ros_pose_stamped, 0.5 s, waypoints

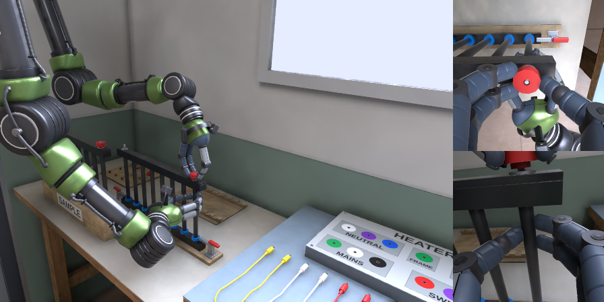R 447 -122 175, 82 58 0, 58 -82 0, 8, tips 0 -12 145, 12 13 146, -12 13 146. L 452 -119 252, 0 0 -100, 39 -92 0, 19, tips 0 18 145, 12 -19 146, -12 -16 146. Base. Camera 233 -933 619, 34 88 -34, 94 -34 3
right_pose: {position: {x: 0.4471, y: -0.1216, z: 0.1752}, orientation: {x: -0.674, y: -0.213, z: -0.674, w: 0.213}}
right_gripper: {position: 0.0076}
right_thumb: {thumb_x: 0.0000, thumb_y: -0.0120, thumb_z: 0.1449}
right_index: {index_x: 0.0115, index_y: 0.0126, index_z: 0.1455}
right_middle: {middle_x: -0.0115, middle_y: 0.0129, middle_z: 0.1458}
left_pose: {position: {x: 0.4518, y: -0.1194, z: 0.2524}, orientation: {x: -0.980, y: -0.198, z: 0.001, w: 0.000}}
left_gripper: {position: 0.0190}
left_thumb: {thumb_x: 0.0000, thumb_y: 0.0182, thumb_z: 0.1450}
left_index: {index_x: 0.0115, index_y: -0.0193, index_z: 0.1458}
left_middle: {middle_x: -0.0115, middle_y: -0.0164, middle_z: 0.1463}
base: {forward: 0.0000, left: 0.0000, turn_left: 0.000}

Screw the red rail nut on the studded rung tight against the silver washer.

right_pose: {position: {x: 0.4482, y: -0.1222, z: 0.1745}, orientation: {x: -0.674, y: -0.213, z: -0.675, w: 0.213}}
right_gripper: {position: 0.0000}
right_thumb: {thumb_x: 0.0000, thumb_y: 0.0096, thumb_z: 0.1345}
right_index: {index_x: 0.0115, index_y: -0.0068, index_z: 0.1361}
right_middle: {middle_x: -0.0115, middle_y: -0.0061, middle_z: 0.1377}
left_pose: {position: {x: 0.4532, y: -0.1195, z: 0.2517}, orientation: {x: -0.927, y: 0.375, z: -0.001, w: -0.001}}
left_gripper: {position: 0.0011}
left_thumb: {thumb_x: 0.0000, thumb_y: -0.0061, thumb_z: 0.1335}
left_index: {index_x: 0.0115, index_y: -0.0011, index_z: 0.1390}
left_middle: {middle_x: -0.0115, middle_y: 0.0023, middle_z: 0.1379}
base: {forward: 0.0000, left: -0.0001, turn_left: 0.000}
